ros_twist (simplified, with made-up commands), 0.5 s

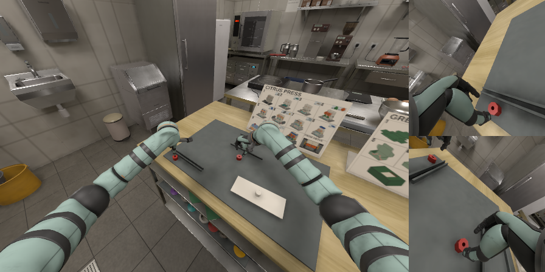R 641 -158 65, 0 1 -100, 87 50 0, 22, tips 12 15 105, 13 63 106, 5 37 63. L 631 173 73, 0 0 -100, -92 -40 0, 22, tips 12 -15 105, 13 -64 106, 5 -37 63. Base. Camera 157 2 550, 78 3 -63, 3 -100 -1

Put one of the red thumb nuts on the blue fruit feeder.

right_twist: {linear: {x: 0.000, y: 0.002, z: -0.007}, angular: {x: 0.00, y: 0.00, z: 0.00}}
right_gripper: {position: 0.022}
right_thumb: {thumb_x: 0.000, thumb_y: 0.000, thumb_z: 0.000}
right_index: {index_x: 0.000, index_y: 0.000, index_z: 0.000}
right_middle: {middle_x: 0.000, middle_y: 0.000, middle_z: 0.000}
left_twist: {linear: {x: 0.001, y: 0.001, z: -0.019}, angular: {x: 0.00, y: 0.00, z: 0.00}}
left_gripper: {position: 0.022}
left_thumb: {thumb_x: 0.000, thumb_y: 0.000, thumb_z: 0.000}
left_index: {index_x: 0.000, index_y: 0.000, index_z: 0.000}
left_middle: {middle_x: 0.000, middle_y: 0.000, middle_z: 0.000}
cmd_vel: {linear: {x: 0.000, y: 0.000}, angular: {z: 0.000}}
